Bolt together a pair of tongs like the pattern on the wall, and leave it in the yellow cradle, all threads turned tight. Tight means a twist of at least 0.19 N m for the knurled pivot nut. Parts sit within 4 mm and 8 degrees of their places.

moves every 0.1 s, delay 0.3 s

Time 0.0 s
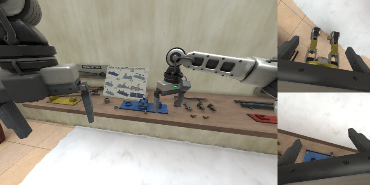C525 R533562338500600500406500465110e596519305 L457541290500600500594500535110e398499250

hold
B504500501
B515500505
B530500510
B544501514
B553501516
B557501518
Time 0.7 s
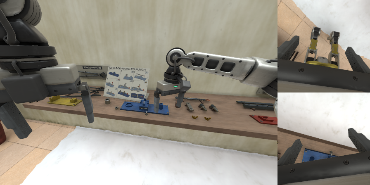C525 R533562338500600501406500465110e597519304 L457541290500600500594500535110e399499249

B557501518
B553501517
B546500515
B534500511
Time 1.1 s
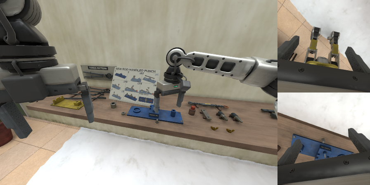C525 R533562338500600500406500465110e598519301 L457541290500600500594500535110e400499248

B519500506
hold
hold
hold
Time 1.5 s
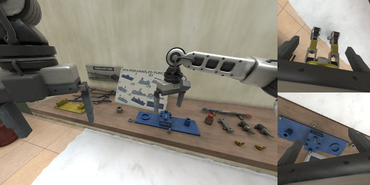C526 R533562338500600500406500465110e597519303 L457541290500600500594500535110e399499249

hold
hold
hold
R502503499500502500493
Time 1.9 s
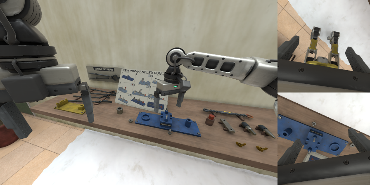C525 R533562338500600500406500465110e596519305 L457541290500600500594500535110e398499250

R504506498500505500473
R507511495500509500500
R509516493500513500474
R512520492500516500500
R514522491500517500480
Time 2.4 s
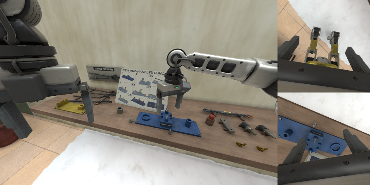C525 R534563337500600500405500468083e597520304 L457541290500600500594500535110e398499250

R513521491500517500500
R511518493500515500493
R507512495500510500500
R504507497500506500500
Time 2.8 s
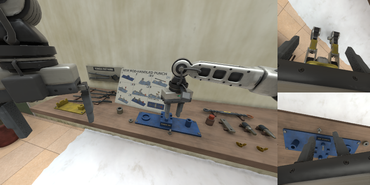C525 R539572334500600500400500490037e603524301 L457541290500600500594500535110e398499250

R502504499
hold
hold
hold
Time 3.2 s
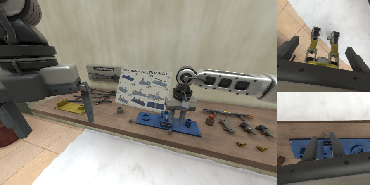C525 R542577332500600501400500507030e606528298 L457541290500600500594500535110e398499250

R501503502499502500500
R501508505500504500500
R501514510500507500500
R502520515500510500500
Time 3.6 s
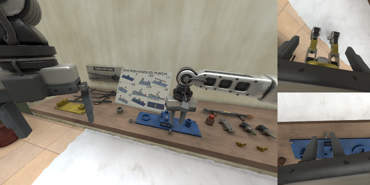C525 R542578332500600500400500508030e606528298 L457541290500600500594500535110e398499250

R503526519500513500500
R503528521500514500500e494503507
R503526520500514500500e492501508
R502523517501512500500
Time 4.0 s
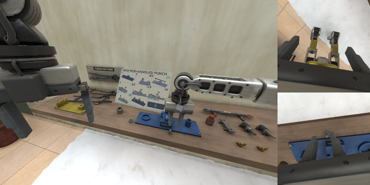C525 R543585337500600500402500520030e605529299 L457541290500600500594500535110e398499250

R502516512501508500500
R501510507500505500500
R500504503
hold
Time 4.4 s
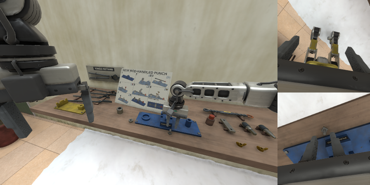C525 R544596345500600500408500539030e602530303 L457541290500600500594500535110e398499250

hold
R500500500
hold
R500503499
R499506498
R499511498
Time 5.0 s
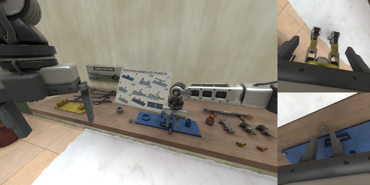C525 R545598346500600500409500541030e602531304 L457541290500600500594500535110e398499250

R499514498
R500516498
R500515499
R500511500
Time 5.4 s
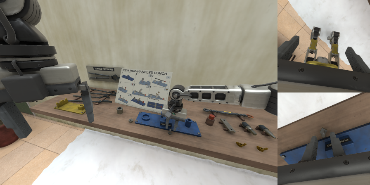C525 R544601346500600500409500541030e601532304 L457541290500600500594500535110e398499250

R500507500
hold
hold
R500500500500500500470
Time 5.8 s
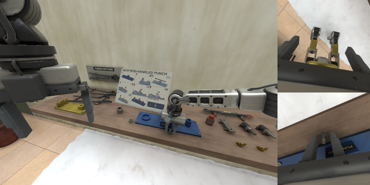C525 R544607345500600500409500541030e601534304 L457541290500600500594500535110e398499250

hold
hold
hold
R500499500
R500496500
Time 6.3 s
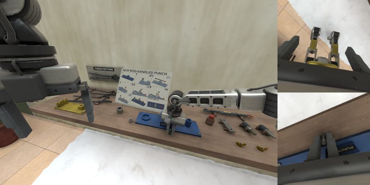C525 R544607345500600500409500541008e601534305 L457541290500600500594500535110e398499250

R500491500
R500484500
R500478500
R500475500
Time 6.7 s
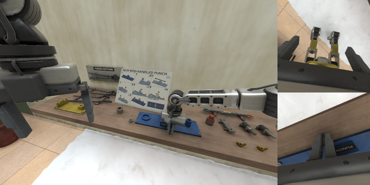C525 R544606345500600500409500541008e601534304 L457541290500600500594500535110e398499250

R500475500
R500482500
R500489500
R500495500
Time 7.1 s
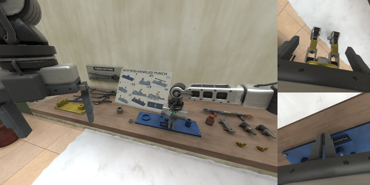C525 R544597345500600500409500541008e602532303 L457541290500600500594500535110e398499250

hold
hold
hold
R497499499500502500500e498496501
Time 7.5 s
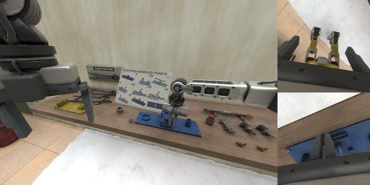C525 R544592345500600500409500541008e602530303 L457541290500600500594500535110e398499250

R493498497500505500500e497495502
R487496494500508500500e495495504
R482495491500511500500
R478493488500514500500
R475492487500516500500
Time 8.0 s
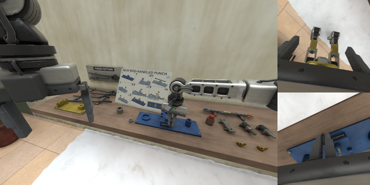C525 R542592344500600500411500546008e602529303 L457541290500600500594500535110e398499250

R474492487500517500500
R474492486500517500500
R474492486500517501500
R474492486500517501500e483488508
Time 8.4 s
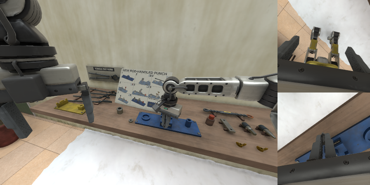C525 R532589339500600500423500564008e597527307 L457541290500600500594500535110e398499250

R473492486500517500500e481488509
R473492487500517500500e479490509
R474492487500517500500
R475492487500517500500
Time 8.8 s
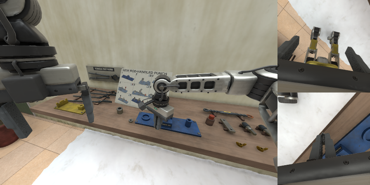C525 R521585333500600500442500582008e590523311 L457541290500600500594500535110e398499250

R477492488500515500500
R480494489500513501500
R486496493500509501500
R491497496500505500500
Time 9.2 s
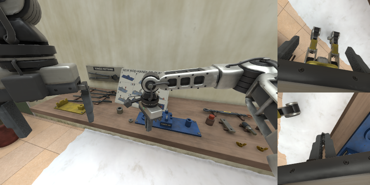C525 R509582327500600500464500593008e581519314 L457541290500600500594500535110e398499250

R496498498500503500500
hold
hold
hold
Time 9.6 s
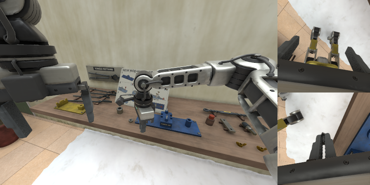C525 R504580324500600500476500597008e575516316 L457541290500600500594500535110e398499250

hold
B503500506
B510500516
B518500529
R498501501 B525501540
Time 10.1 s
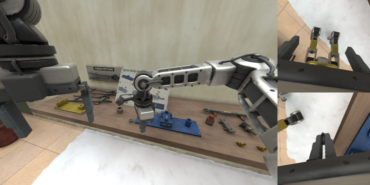C525 R504580324500600500476500597008e575516316 L457541290500600500594500535110e398499250

B531502550
L499500500 B537502558
B541502565
L499500500 B545503571
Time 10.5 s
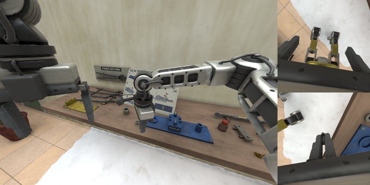C525 R504580324500600500476500597008e575516316 L457541290500600500594500535110e398499250

R499500500 B547503575
B548503577
B548504577
B547504576
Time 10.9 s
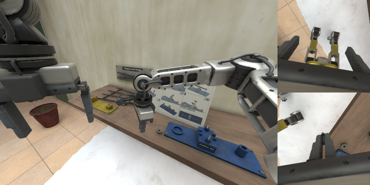C525 R504580324500600500476500597008e575516316 L457541290500600500594500535110e398499250

B545503572
B542503567
B538502560
B532502552
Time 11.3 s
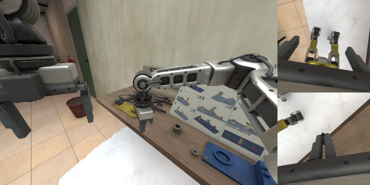C526 R503580324500600500476500597008e575516316 L457541290500600500594500535110e398499250

B526501542
L501500499 B519501531
B512500520
R502500500 L501500500 B506500509
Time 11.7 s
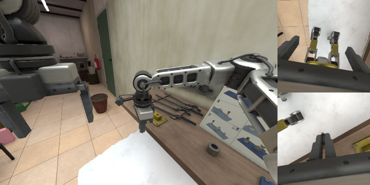C526 R504580324500600500476500597008e575516316 L457541290500600500594500535110e398499249

B506500497
B514500484
R500500500 B525499473
B537498463
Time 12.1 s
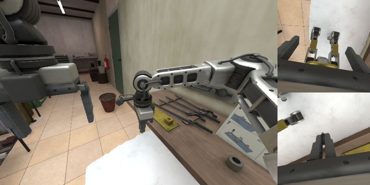C525 R504580324500600500476500597008e575516316 L457541290500600500594500535110e398499251

R501500501 L501501502 B546498454
B554498446
B559497440
B563496435
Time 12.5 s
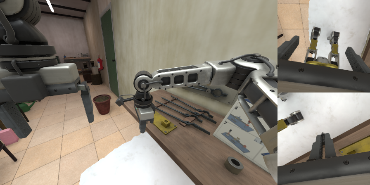C525 R504580324500600501476499597008e575516316 L457541290500600500594500535110e398499250

B565496432
B566496432
B564496434
B560496438
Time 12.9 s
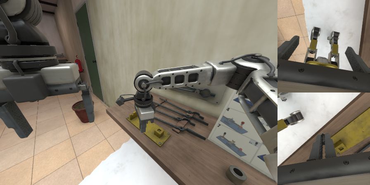C525 R504580324500600500476500597008e576516316 L457541290500600500594500535110e399499250

B555497444
B548498451
L500499499 B539498459
B529499469
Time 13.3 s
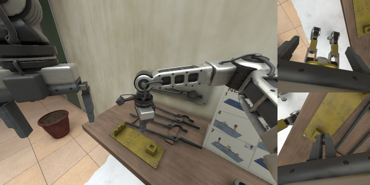C526 R504580324500600500476500597008e576516316 L457541290500600500594500535110e399499250

B519500481
R499499499 B508500492
L499500498
hold
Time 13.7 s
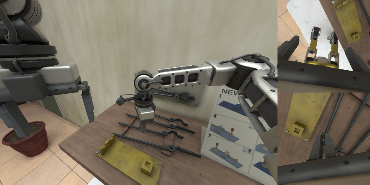C526 R504580324500600500476500597008e575516315 L457541290500600500594500535110e399499250

R500500500
hold
hold
hold
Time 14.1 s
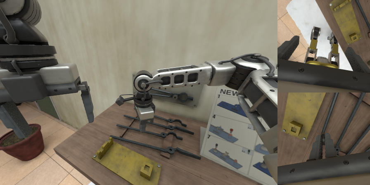C525 R504580324500600500476500597008e575516316 L457541290500600500594500535110e398499250

R501501495
R502503489500499500500
R503506479500498500500
R504510470500498500500
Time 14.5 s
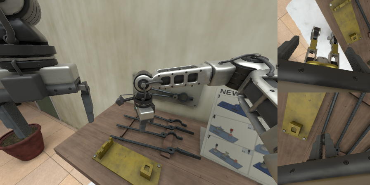C525 R504580324500600500476500597008e575516316 L457541290500600500594500535110e398499250

R505512463499497500500
R506514461499497500500
R505516465499497500500e497500501
R504518472
